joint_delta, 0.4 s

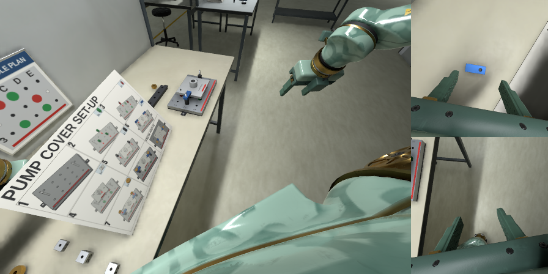R joints 18 121 -29 127 -109 53 44, 374 -479 1071, 37 -14 -92, -39 -92 -1, 64. L joints 61 63 -65 107 -138 81 4, 503 317 943, 34 -11 -94, -26 -96 2, 76. Torso joints 364. Base. Camera 123 -32 1391, 53 -26 -80, -44 -90 0

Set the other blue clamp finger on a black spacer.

L484479486482462503539500 B500500500
